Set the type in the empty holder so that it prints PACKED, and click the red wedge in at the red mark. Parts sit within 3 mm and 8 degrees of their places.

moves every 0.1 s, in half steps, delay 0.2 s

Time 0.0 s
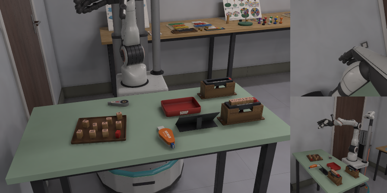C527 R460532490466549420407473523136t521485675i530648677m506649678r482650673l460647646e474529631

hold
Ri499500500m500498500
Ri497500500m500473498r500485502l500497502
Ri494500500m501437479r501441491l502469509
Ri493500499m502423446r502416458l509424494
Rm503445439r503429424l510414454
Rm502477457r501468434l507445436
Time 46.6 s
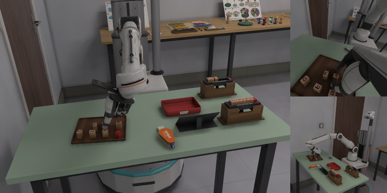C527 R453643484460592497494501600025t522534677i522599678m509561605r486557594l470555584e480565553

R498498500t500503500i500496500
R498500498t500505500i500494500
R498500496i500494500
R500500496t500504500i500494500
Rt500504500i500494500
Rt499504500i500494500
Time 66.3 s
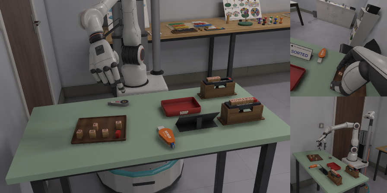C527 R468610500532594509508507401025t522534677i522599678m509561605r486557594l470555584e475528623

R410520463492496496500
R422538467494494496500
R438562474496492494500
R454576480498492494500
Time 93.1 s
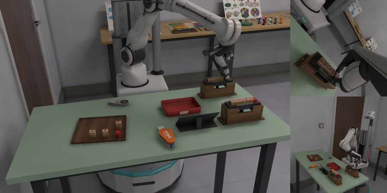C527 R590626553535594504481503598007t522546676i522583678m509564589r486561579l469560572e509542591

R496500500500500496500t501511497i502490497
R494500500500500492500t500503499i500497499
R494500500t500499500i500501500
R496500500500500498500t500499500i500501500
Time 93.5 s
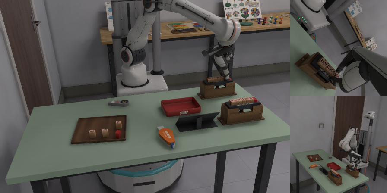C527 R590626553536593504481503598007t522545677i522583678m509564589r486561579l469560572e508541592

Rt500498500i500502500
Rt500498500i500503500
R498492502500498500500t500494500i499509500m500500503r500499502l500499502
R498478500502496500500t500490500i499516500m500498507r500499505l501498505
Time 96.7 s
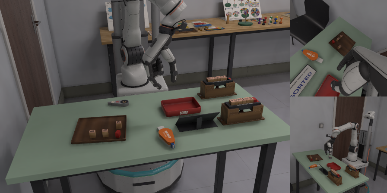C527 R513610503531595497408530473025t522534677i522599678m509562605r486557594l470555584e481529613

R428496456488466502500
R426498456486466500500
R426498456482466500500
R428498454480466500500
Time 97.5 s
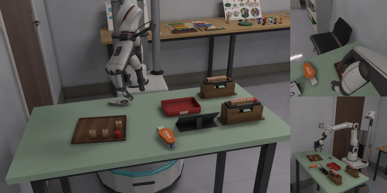C527 R483610482532595497436519425025t522534677i522599678m509562605r486557594l470555584e476529614

R448542472482476500500
R462548480484478500500
R476550486486482498500
R482552492488484498500
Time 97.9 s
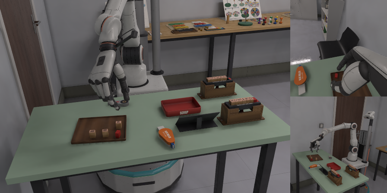C527 R470617474533594493454509412025t522534677i522599678m509562605r486557594l470555584e474530610

R486548496490484498500
R490544498492486496500
R494536498492488496500
R498532500494490496500
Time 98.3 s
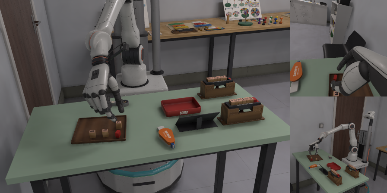C527 R466628471536593491468503405025t522534677i522599678m509562605r486557594l470555584e471531604

R498520502496494496500
R498510502
R500502502498500498500
R500500502498500500500
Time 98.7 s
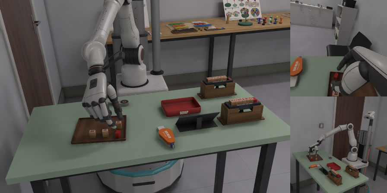C527 R466635471539592490476500403025t522534677i522599678m509562605r486557594l470555584e469532600

hold
hold
hold
hold
R502498502
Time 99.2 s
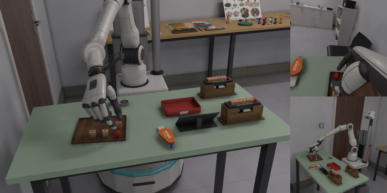C527 R466635471539591489476499403025t522534677i522599678m509562605r486557594l470555584e469532600

hold
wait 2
R500508496
R498516490
R496520486
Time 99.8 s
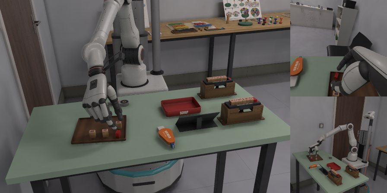C527 R466635471539591489476499403025t522534677i522599678m509562605r486557594l470555584e469532600

R496520486
R498518490500500500500
R498518494
R500514498
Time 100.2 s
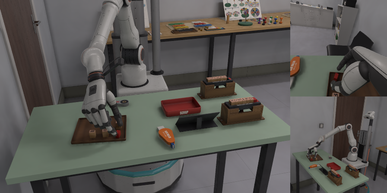C527 R465640468539591490476500403025t522534677i522599678m509562605r486557594l470555584e468534595

R500510502
R500504502
hold
hold
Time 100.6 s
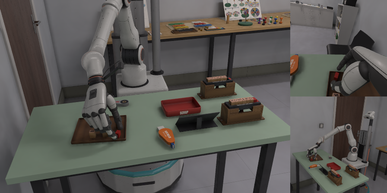C527 R465643467539591490476500403025t522534677i522599678m509562605r486557594l470555584e467535593

hold
Rt500505500i500495500
hold
R500498500t500505500i500495500
Rt500504500i500495500
Rt500504500i500495500
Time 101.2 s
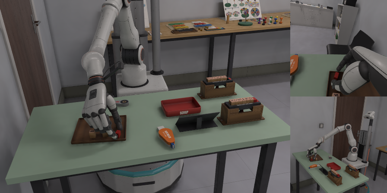C527 R465643467539591490476499403019t522538677i522595678m509562605r486557594l470555584e467535593

Rt500504500i500495500
Rt499504500i500495500
Rt499504500i500494500
Rt499504500i500494500
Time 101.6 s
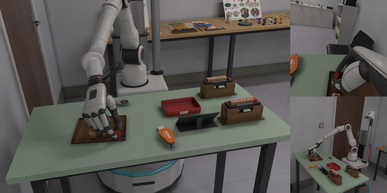C527 R465643467539591490476499403011t522543677i522590678m509562605r486557594l470555584e467535593

Rt500505500i500494500
Rt500503499i500496499
R500500502t501509497i502491496m500500496r500501497l500501497
Rt501514495i502486494m500499495r500500496l501500496
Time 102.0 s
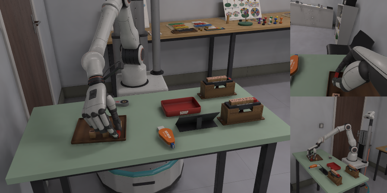C527 R465643467539591490476499403007t521546677i522585679m509562606r486557594l470555584e467535593

Rt501516495i502486495m500500495r500500496l501501496
Rm500500495r500500496l501501496
Rt502515496m500500496r500500496
Rm500500496r500500496l500501497
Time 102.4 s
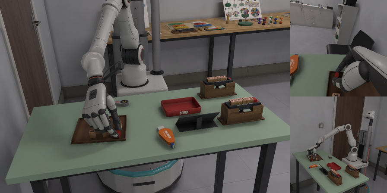C527 R465644467539591490476499403005t521546676i522584678m509562601r486557590l470556580e467535593

Rm500500496r500501496l500501497
hold
Rm500500496r499501496l500501497
Rm500500496r499501496l500501497
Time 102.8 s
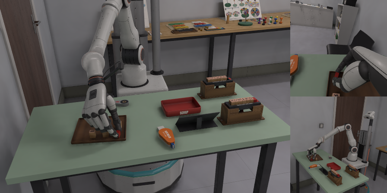C527 R465644467539591490476499403005t521547676i522584678m509562596r486557585l470558576e467535593

hold
Rm500501497r500502498l500501498
hold
R500492502
R500482502m500501499r499502499
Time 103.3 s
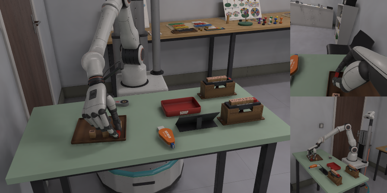C527 R465643467539591490476499403006t521547676i522584678m509563591r486559581l469559573e467535593

R500462502
R500442502
R504420504
R512406510498500504500
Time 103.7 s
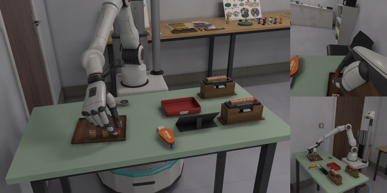C527 R465640467539591490476499403006t521547676i522584678m509564589r485561579l469560572e467534594

R528404520
R546408532498498504500
R560432542500496504500
R576456551502496502500
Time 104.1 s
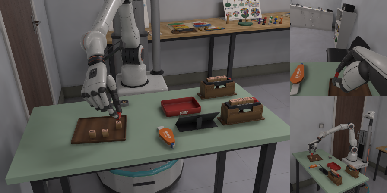C527 R468621469538592488475498403006t521547676i522584678m509564589r485561579l469560572e471531605

R584476555504494502500
R588490559504492500500
R588498559506490500500
R588500559506490500500
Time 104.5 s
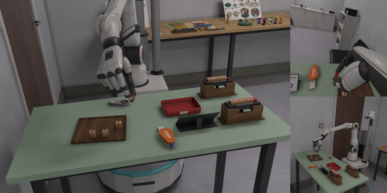C527 R483610479535593489478497403006t521547676i522584678m509564589r485561579l469560572e475529619

R588498559504490500500
R588500559504490498500
R588500561504490498500
R586500559502488498500
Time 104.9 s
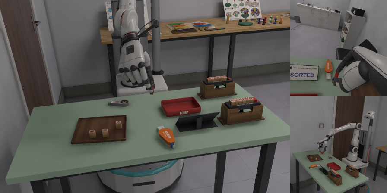C527 R502609492535593494484499401006t521547676i522584678m509565589r485561579l469560572e476529630

R588498559502488498500
R586500559504488496500
R586500561504486496500
R588500559502486496500
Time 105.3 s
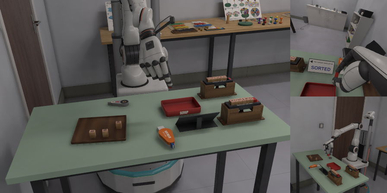C527 R522609505536593497491500400006t521547676i522584678m509565589r485561579l469560572e473529638

R588498559502488496500
R586500559502488496500
R586500559502488496500
R588500559502488496500
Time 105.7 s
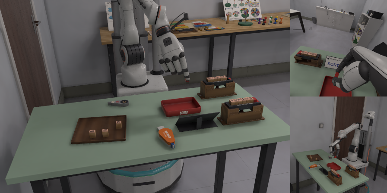C527 R541609518537593501500501400006t521547676i522584678m509565589r485561579l469560572e468530642

R588500559502488496500
R588500559502488494500
R588500559502488494500
R586500559502490496500
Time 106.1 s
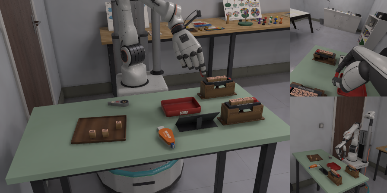C527 R560609531538592504508501400006t521547676i522584678m509564589r485561579l469560572e464530640

R584504559500492496500
R584512559498492494500
R572524550
R552538536500496498500
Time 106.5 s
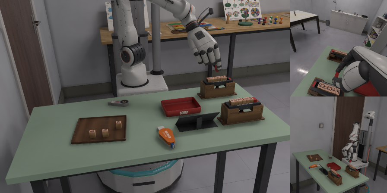C527 R579610544540592507515501401006t521547676i522584678m509565589r485561579l469560572e465530634

R530540522
R512532510
R500520502500500500500
hold
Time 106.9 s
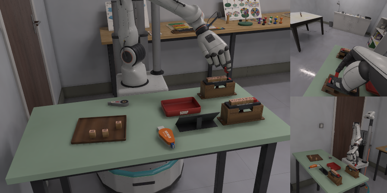C527 R592616552541591507518499402006t521547676i522584678m509564589r485561579l469560572e469529629

R498500500
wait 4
R496498498
hold
hold
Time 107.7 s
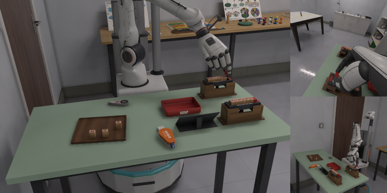C527 R592619553540591507518499402006t521547676i522584678m509564589r485561579l469560572e471529628

hold
R500500500
R502502504500502500500
R504504506500504498500
R506502504
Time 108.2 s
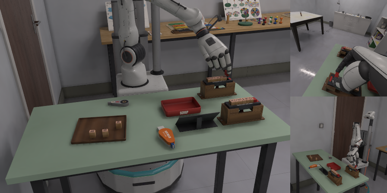C527 R592619552540591507518499402006t521547676i522584678m509564589r485561579l469560572e471529628

R506502502
R504502502
R502504500
R500506500
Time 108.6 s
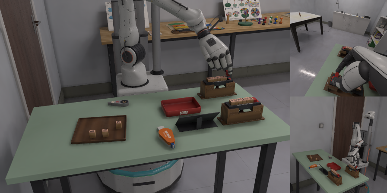C527 R594620553541591506516499401006t521547676i522584678m509564589r485561579l469560572e472529627

R498508500
R496508500
R494508500
R494508500
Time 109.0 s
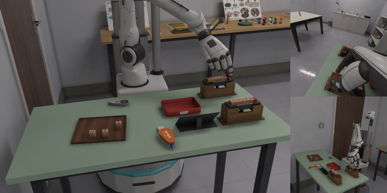C527 R594622553541591506516499401006t521547676i522584678m509564589r485561579l469560572e473528627

R494508500
R494508500
R496508500
R498508500
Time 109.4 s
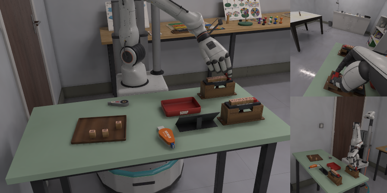C527 R593624553541591506516499401006t521547676i522584678m509564589r485561579l469560572e473528627

R500510500
R498508500
hold
hold
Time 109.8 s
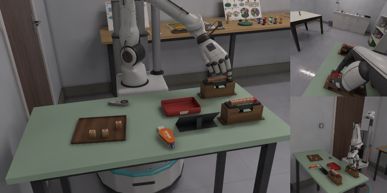C527 R593626553541591506516499401006t521547676i522584678m509564589r485561579l469560572e474528626

hold
Rt500507498i501493498
Rt499500500i500499500
Rt500499500i500501500
Rt500498500i500501500
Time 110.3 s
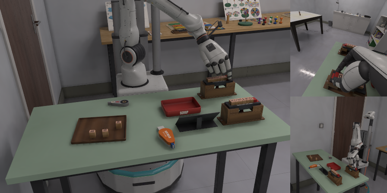C527 R593626553541591506516499401007t522547676i522585678m509564589r485561579l469560572e474528626

Rt500497500i500501499
Rt500496500i500502499
Rt500491500i499510500m500497504r500498505l501498505
Rt500491500i499514500m500499505l500498504
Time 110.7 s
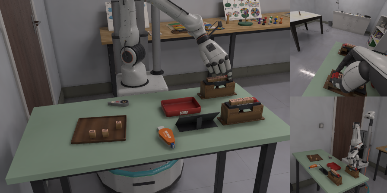C527 R593627553541591506516499401010t522544676i522587678m509564589r485561579l469560572e474528626

Ri499513500m500498510r501496506l501497508
Ri500504500m499501507r500498507l500499505
Rm499500509r500499506l500500504
Ri500498500m500500503r500500506l501500502
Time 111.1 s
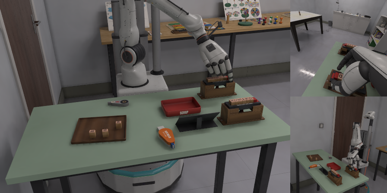C527 R593627553541591506516499401025t521535676i521601677m509562597r486557586l469557578e474528626

R498494500i500498500m500500503r500500503l501500502
R498488500m500500503r500500503l501500502
R498480500l500500502
R498474500
